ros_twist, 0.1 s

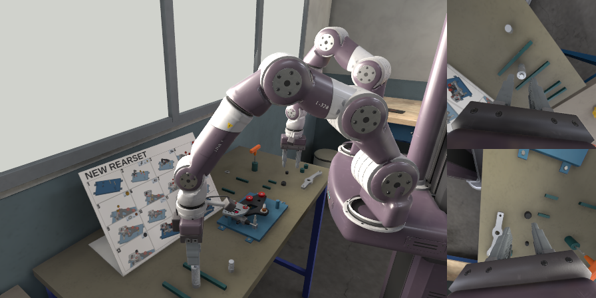R 289 -282 100, 0 1 -100, 99 17 1, 42. L 457 322 106, -1 1 -100, -33 95 1, 33. Base. Camera 216 825 623, 29 -87 -39, -95 -32 0

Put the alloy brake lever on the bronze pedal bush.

right_twist: {linear: {x: -0.190, y: -0.121, z: -0.084}, angular: {x: 0.07, y: -0.04, z: -1.07}}
right_gripper: {position: 0.042}
left_twist: {linear: {x: 0.000, y: -0.004, z: 0.001}, angular: {x: 0.00, y: 0.00, z: 0.00}}
left_gripper: {position: 0.033}
cmd_vel: {linear: {x: 0.000, y: 0.000}, angular: {z: 0.00}}
